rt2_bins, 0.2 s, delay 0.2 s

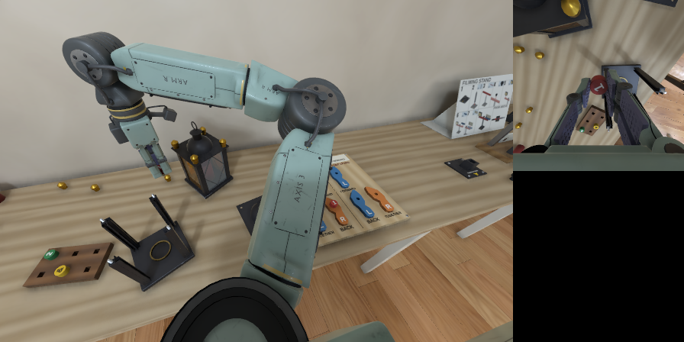R 632 139 249, 1 0 -100, -93 -36 -1, 24. Base. Camera 234 -22 570, 68 -19 -71, -27 -96 0

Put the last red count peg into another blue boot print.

0 114 84 125 128 128 110 223 128 128 128
